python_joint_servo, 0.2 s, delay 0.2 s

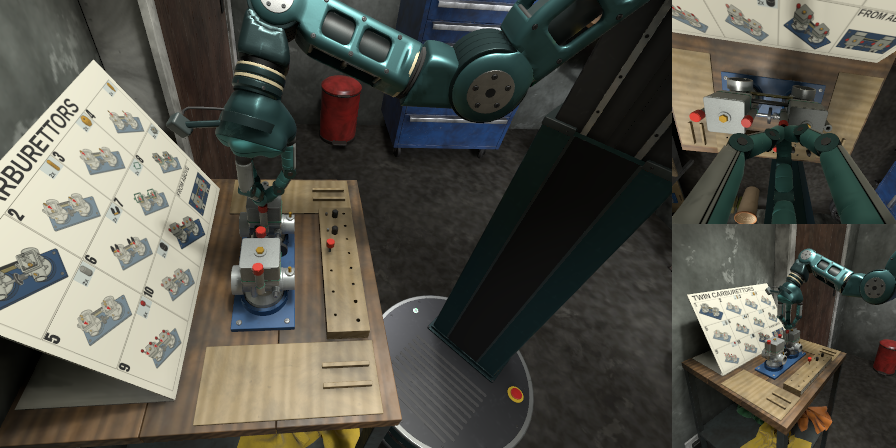R joints 50 28 80 39 -97 111, 433 -311 155, 0 -1 -100, -88 -48 0, 0, tips 0 -6 153, 6 3 152, -5 3 152. Torso joints 836. Base. Camera 657 40 520, -52 -46 -72, -72 69 8
arm.servo_j([0.867, 0.490, 1.404, 0.681, -1.687, 1.932])
arm.gripper.move(0.000)
arm.move_thumb(0.000, -0.006, 0.153)
arm.move_index(0.006, 0.003, 0.152)
arm.move_middle(-0.005, 0.003, 0.152)
torso.move(0.836)
base.move(0.000, 0.000, 0.000)

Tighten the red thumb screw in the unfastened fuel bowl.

arm.servo_j([0.873, 0.563, 1.225, 0.720, -1.814, 1.615])
arm.gripper.move(0.010)
arm.move_thumb(0.000, 0.008, 0.145)
arm.move_index(-0.010, -0.006, 0.141)
arm.move_middle(0.011, -0.006, 0.141)
